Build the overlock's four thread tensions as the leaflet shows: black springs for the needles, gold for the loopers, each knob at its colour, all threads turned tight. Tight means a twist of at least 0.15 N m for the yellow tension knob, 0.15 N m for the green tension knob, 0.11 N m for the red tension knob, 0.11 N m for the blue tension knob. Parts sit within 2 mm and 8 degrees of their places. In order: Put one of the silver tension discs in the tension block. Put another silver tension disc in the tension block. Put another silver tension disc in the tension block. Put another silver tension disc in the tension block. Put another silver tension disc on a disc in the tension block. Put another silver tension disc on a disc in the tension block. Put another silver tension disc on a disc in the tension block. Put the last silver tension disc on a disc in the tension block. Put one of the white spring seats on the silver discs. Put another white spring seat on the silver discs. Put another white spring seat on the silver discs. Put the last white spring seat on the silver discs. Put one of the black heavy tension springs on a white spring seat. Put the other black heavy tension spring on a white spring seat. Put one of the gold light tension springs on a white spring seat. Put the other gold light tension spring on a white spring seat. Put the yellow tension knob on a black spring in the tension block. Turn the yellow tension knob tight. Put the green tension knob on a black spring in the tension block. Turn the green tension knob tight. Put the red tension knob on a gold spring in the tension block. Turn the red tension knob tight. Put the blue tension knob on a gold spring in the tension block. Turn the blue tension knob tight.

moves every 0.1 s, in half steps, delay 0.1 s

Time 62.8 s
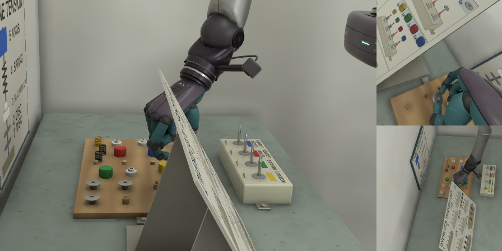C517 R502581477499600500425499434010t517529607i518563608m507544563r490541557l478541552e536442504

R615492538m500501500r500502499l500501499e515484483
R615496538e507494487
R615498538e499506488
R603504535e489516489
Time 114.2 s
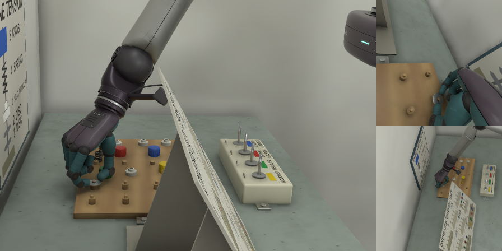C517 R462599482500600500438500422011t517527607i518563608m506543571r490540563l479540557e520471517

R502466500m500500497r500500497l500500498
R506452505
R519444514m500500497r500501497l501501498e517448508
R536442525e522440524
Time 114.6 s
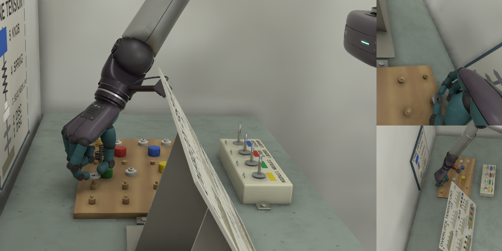C517 R462592483500600500438499422010t518528607i518564609m506543567r490540559l479540555e522464517

R562448544m500500497l500501498e528436547
R581456559m500501498r499501498l500500498e533436563
R594468568e534444571
R598476571m500501499r499501499l500501499e534450571
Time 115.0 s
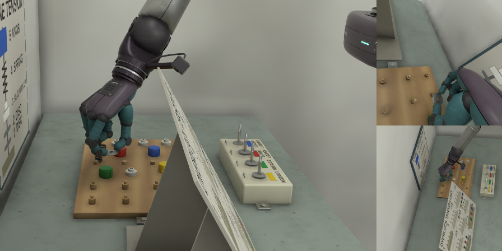C517 R471584489499600500438499422010t518528607i518564609m506544564r490541557l479541552e526455524

R600482571e535458563
R602484569e535462557
R602488571
R602490571
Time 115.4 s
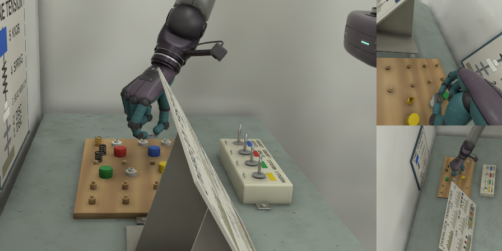C517 R490580503499600500438499422011t518528607i518564609m506545563r490542556l478542551e534445538

R600494571
R600496569
R600498571
R600498571
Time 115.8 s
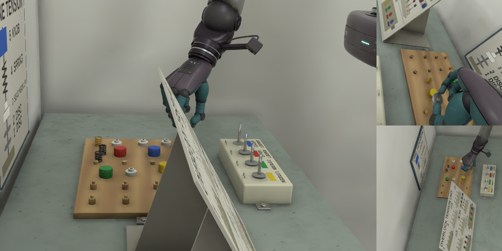C517 R506579515499600500438499422011t518528607i518564609m506545563r490542556l478542551e538442544

R602500571
R599502567
R585508558
R564510544
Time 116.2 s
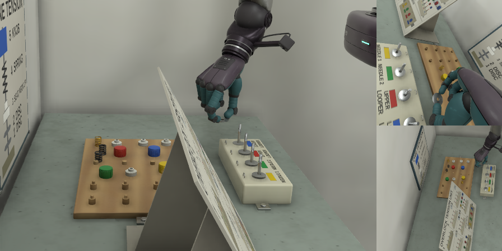C517 R525579529499600500438499422011t518528607i518564609m506545563r490542556l478542551e544441554

R538512525
R517510512
hold
hold
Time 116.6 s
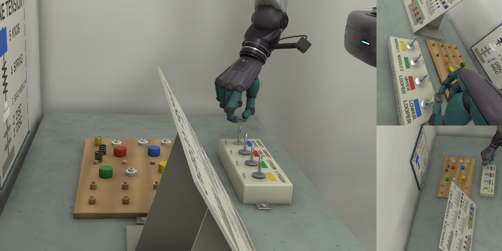C517 R532581534500600499438499422011t518528607i518564609m506545563r490542556l478542551e544442557

hold
hold
hold
hold
R500500498
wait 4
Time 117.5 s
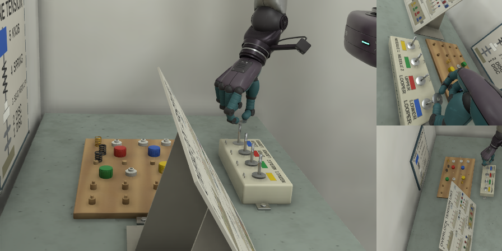C517 R531582533500600500438500422011t518528607i518564609m506545563r490542556l478542551e544443557

R502500500
R500502502
R500504502
R500506500
R502506500
R502506500
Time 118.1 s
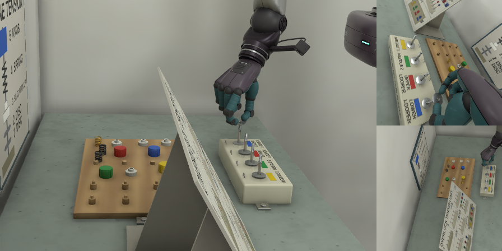C517 R531583534500600500438500422011t518528607i518564609m506545563r490542556l478542551e543444558

R502508500
R502512500
R502514498
R502512500t498503498r500501499
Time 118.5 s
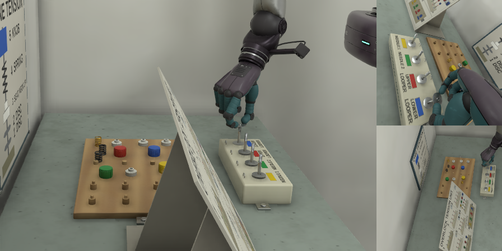C517 R531584534500600500438500422011t518528607i518564609m506545563r490542556l478542551e543445558

R500512500
R500512500
R500510498
hold
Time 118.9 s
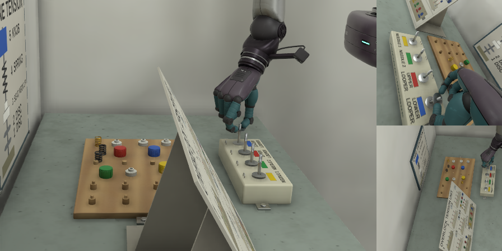C517 R531587533500600500438500422011t517528607i518564608m506545563r490543556l478542551e541448559

R502502498
R504500500
hold
R502500502
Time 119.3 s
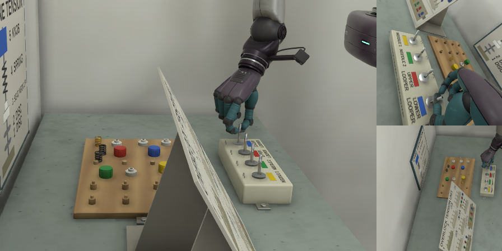C517 R531587534500600500438499422011t517528607i518564609m506545563r490543556l478542551e541448560

R500500502
R498500500
R500504500
R502508498
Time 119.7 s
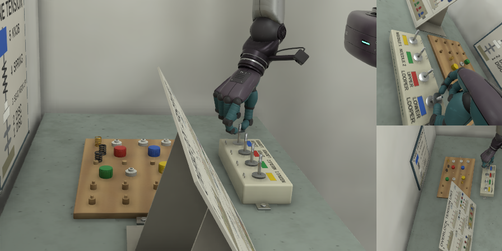C517 R531588534500600500438500422011t517528607i518563608m506545563r490543556l478542551e541449560

R502510498
R502512498
R502512500
R502512500
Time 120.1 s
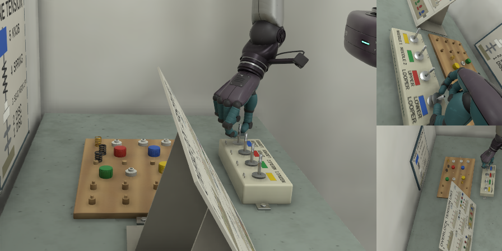C517 R531589534500600500438500422011t517528607i518563608m506545563r490543556l478542551e540450560

R502512500
R502512500
R502512500
R502512500
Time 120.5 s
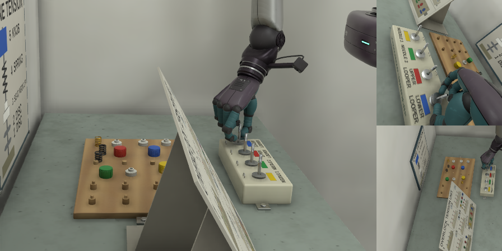C517 R531592534500600500438499422011t517528607i518563608m506545563r490543556l478542551e539453561

hold
R502504498
Rt500502498i501495498
Rm500500501r500500501
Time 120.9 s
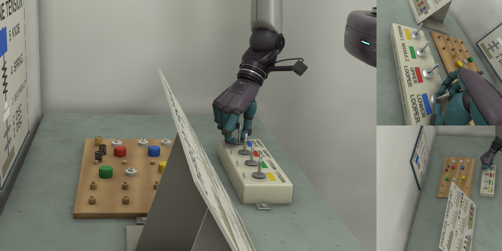C517 R531593534500600500438499422010t517528607i518563608m506545563r490543556l478542551e538454561

Rt500503498i501494498
Ri501495498
Rt500501499i500498499m500500499r500500499
Rt500499500i500501500m500500499r500500499
Rt500497500i500503500
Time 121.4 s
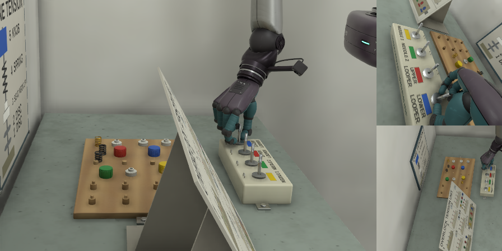C517 R531593534500600499438499422011t517528607i518563608m506545563r490543556l478542551e538455561

R502500500t499495500i499505500
Rt500496500i499506500m500499504r500500503l500499501
Rm500498507r500499504l501498505
Rm500498507r500498507l500499504
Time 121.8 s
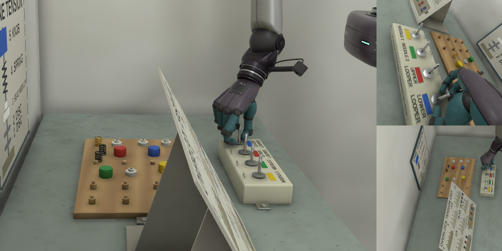C517 R531593534500600500438499422018t516523607i517569608m506544565r490542557l478541552e538455561

R502498500m500500506l500499503
R502486500t500501499m500501504r500501503l500500502
R502472500m500501503r500500502
R502452500r500500502l500500502
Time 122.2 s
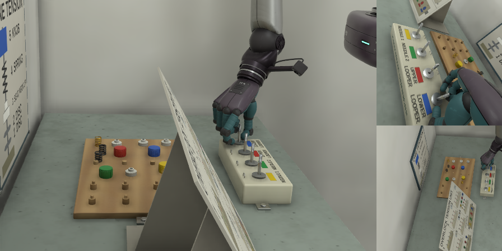C517 R531592534500600500438499422018t517523607i517570608m506543573r490541563l478540557e539453561

R500438500
R482440504r500499501l500500502
R457454514r500499501l501500501
R426478524
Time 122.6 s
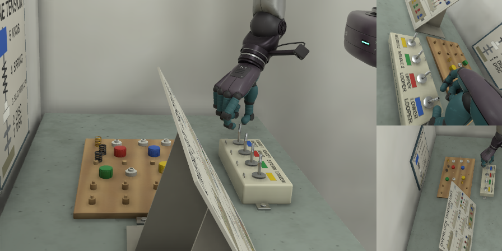C517 R529582534500600500438499422018t517524606i517570608m506544574r490540565l478540559e544442557

R403494532l501499501
R390510537
R388520537
R392532537e460552497
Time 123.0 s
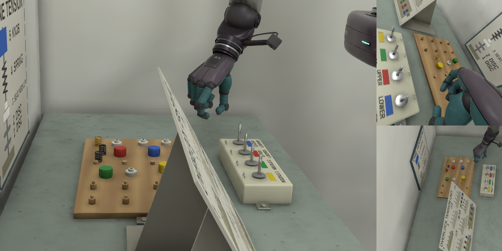C517 R512582540500600500438500422018t517524606i517570608m506544574r490540566l479539560e540445553

R399542533e458562498
R420550525e462566503
R446552517e467560505
R473540508e481544510
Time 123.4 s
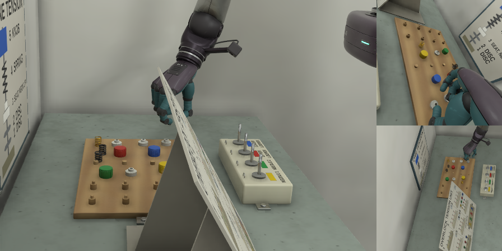C517 R495590545500600499438500422018t517524606i517570608m506544574r490540566l479539560e533457553

R492524503
hold
R502502500
hold
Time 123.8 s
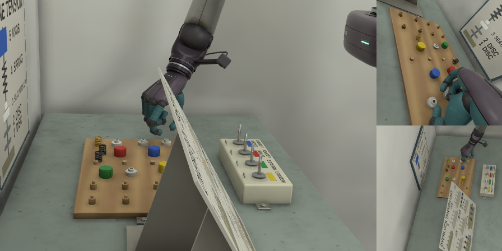C517 R492594546500600499438500422018t517524606i517570608m506544574r490540566l479539560e531460554

hold
hold
R502512500
R502526500
R502534500
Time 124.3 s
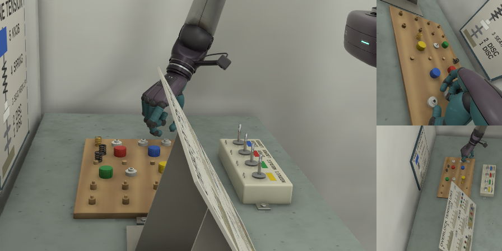C517 R492596546500600500438500422018t517524606i517570608m506544574r490540566l479539560e531462555

R502532500
R502524500
R502516500
hold
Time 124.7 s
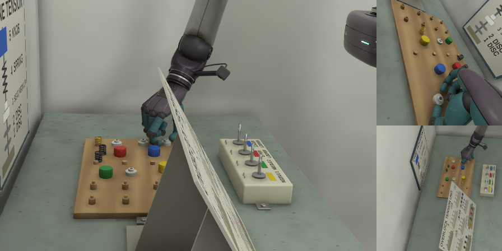C517 R492601546500600500438500422018t517524606i517570608m506544574r490540566l479539560e530465556

R502502500
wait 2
Rt501505500i500495500
hold
Ri501495500
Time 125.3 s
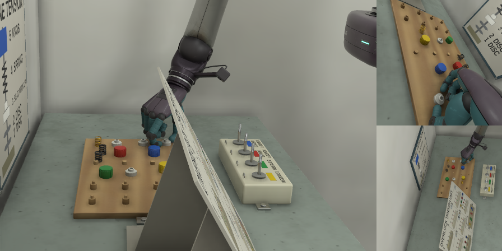C517 R492601546500600499438499422014t517527606i517568607m506544574r490540566l479539560e530466556

Ri500496500
Ri500496500
Rt500502501i500496501
Rt500499500i500500501
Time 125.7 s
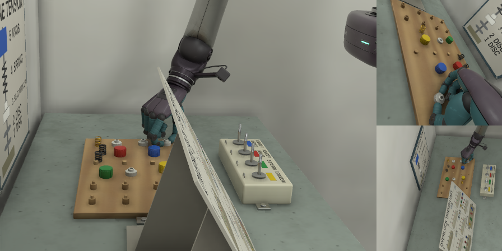C517 R492601546500600499438499422008t518529607i518562608m506544574r490540566l479539560e530466556

Rt500502499i500498499m500500499r500501499l500500499
Rt500506497i501495497m500500497r500500497l500500497
Rt500508497i501493497l501500497
R502496500m500500497r500500497
R502486500t501508498i502491497m500500497r500500497l501501497
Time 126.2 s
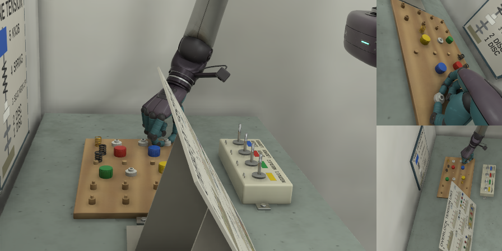C517 R492601546500600499438499422007t518531606i518562607m507544571r490540563l479539557e530466556

R502474500t501508497m500500497r500500497
R502458498m500500497r500500497l500500498
R507446493m500500497r500500497l500500498
R516438481
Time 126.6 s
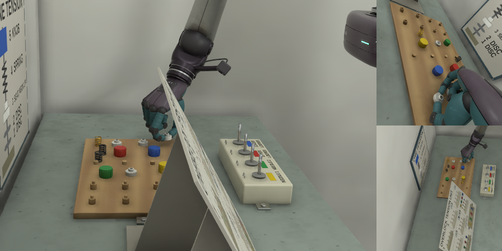C517 R493596546500600500438499422007t518531606i519562608m507544567r490540560l479539554e530463555

R532438461i501491495m500500497r500501498l500501498
R548444436
R561454419e528440480
R570464410m500501499r499501499l500501499e527450484
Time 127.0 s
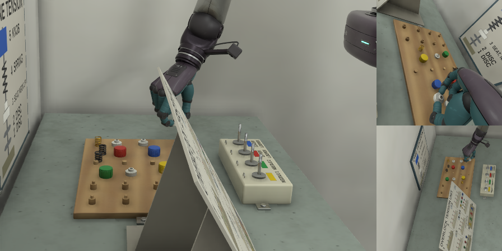C517 R498586538499600500438499422007t518531606i518562608m507544564r491541557l479540552e534452551

R572472408e521460484
R572480406e514468479
R572484406r500502499
R574488406
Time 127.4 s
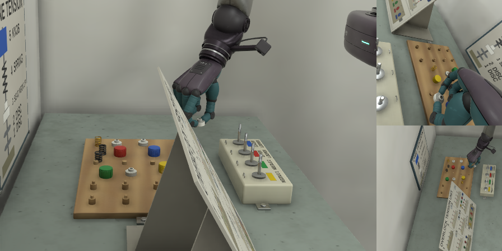C517 R511581522499600500438500422007t518531606i518562608m507545563r490541557l478541551e539444548

R574490406
R574494406
R574496406
R574500406
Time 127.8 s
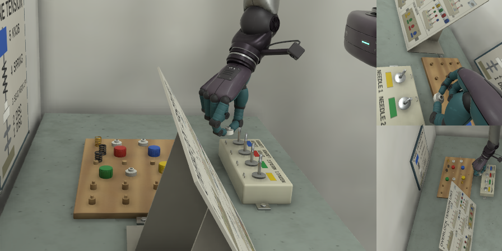C517 R524580505500600500438499422007t518531606i518562608m507545563r490543556l478541551e537441539

R568504415
R554508432
R536510455
R520510478
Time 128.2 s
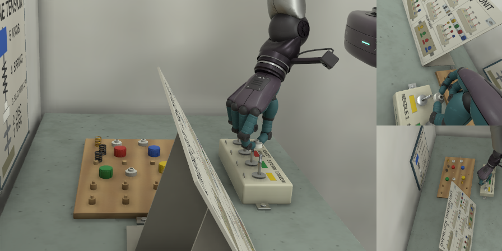C517 R535581490500600500438500422007t518531606i518562608m507545563r490543556l478541551e533443524

hold
R504504500
hold
R502500502
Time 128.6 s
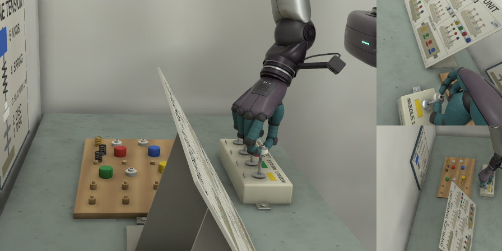C517 R537582488500600500438500422007t518531606i518562608m507545563r490543556l478541551e532446520

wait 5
R502498504
hold
hold
R502500500
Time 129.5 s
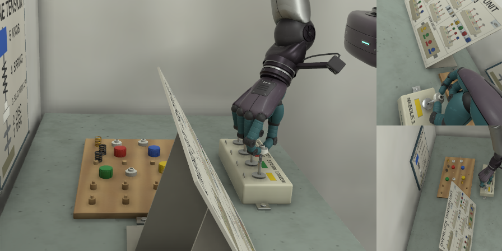C517 R537582489500600500438500422007t518531606i518562608m507545563r490543556l478541551e532445521

hold
hold
R502500504
hold
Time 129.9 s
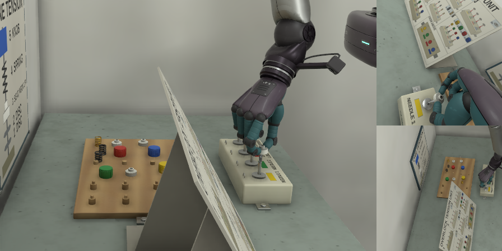C517 R537582489500600500438500422007t518531606i518562608m507545563r490543556l478541551e532446521

R501502506
R502504502
R502506502
R502508500
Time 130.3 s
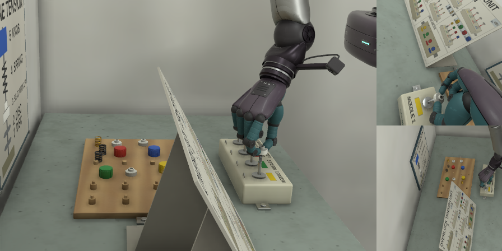C517 R537583489500600500438500422007t518531606i518562608m507545563r490543556l478541551e531447521

R502508502
R502512502
R502512502t500507497i502490494l500501500
R502514502
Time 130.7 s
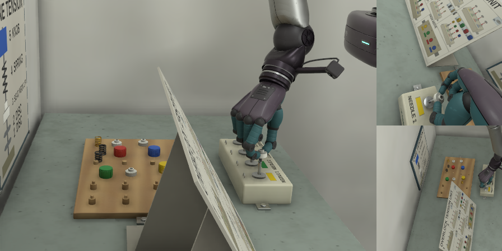C517 R537585489500600500438500422007t518531606i518562608m507545563r490543556l478542551e529449521

R502512502
R502512502
R502508500
R504506500
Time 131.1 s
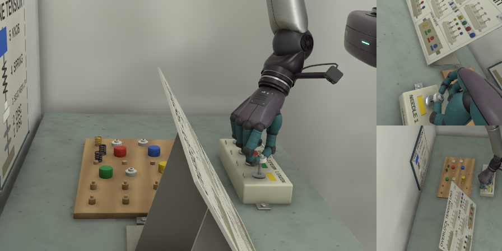C517 R537587489500600500438500422007t518531606i519562608m507545563r490543556l478542551e528451520

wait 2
R504500502
R504500504
R502502502
hold
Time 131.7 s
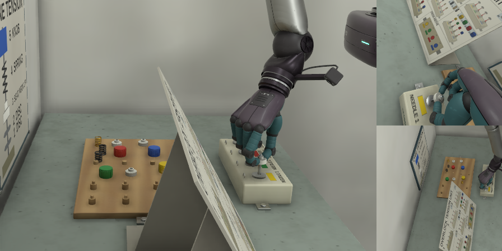C517 R537587489500600500438499422007t518531606i519562608m507545563r490543556l478542551e528452520

R502498502
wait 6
R500498500
hold
R498498500
R498500500
R500502500
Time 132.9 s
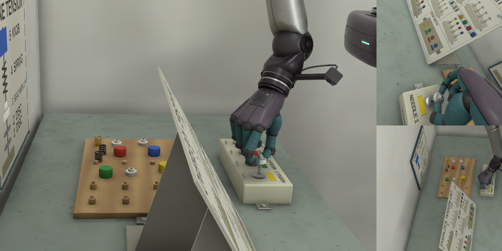C517 R536587489500600500438500422007t518531606i519562607m507545563r490543556l478542551e528452520

R502502498
hold
R504500502
hold
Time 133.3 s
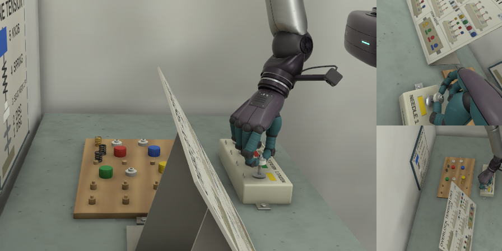C517 R537588489500600500438499422007t518531606i519562607m507545563r490543556l478542551e528452520

R502500504
R500500502
R498500500
R500504500
R502508500
R502512500
